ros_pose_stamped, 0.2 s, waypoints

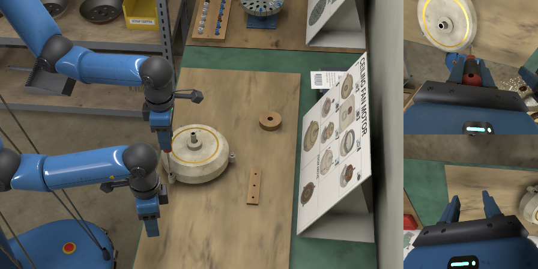R 489 -230 139, 0 0 -100, -15 99 0, 52. L 512 -19 196, 1 -1 -100, -2 -100 1, 33. Base. Camera 717 -1154 1436, -7 68 -73, 100 4 -6
right_pose: {position: {x: 0.4891, y: -0.2298, z: 0.1392}, orientation: {x: 0.075, y: -0.997, z: 0.001, w: 0.000}}
right_gripper: {position: 0.0523}
left_pose: {position: {x: 0.5124, y: -0.0186, z: 0.1964}, orientation: {x: 1.000, y: -0.011, z: 0.003, w: 0.004}}
left_gripper: {position: 0.0326}
base: {forward: 0.0000, left: 0.0000, turn_left: 0.000}

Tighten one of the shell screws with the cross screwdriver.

right_pose: {position: {x: 0.4897, y: -0.2299, z: 0.1388}, orientation: {x: 0.075, y: -0.997, z: 0.001, w: 0.001}}
left_pose: {position: {x: 0.5116, y: -0.0190, z: 0.1931}, orientation: {x: 0.999, y: -0.034, z: 0.003, w: 0.004}}
left_gripper: {position: 0.0000}
base: {forward: 0.0000, left: -0.0001, turn_left: 0.000}
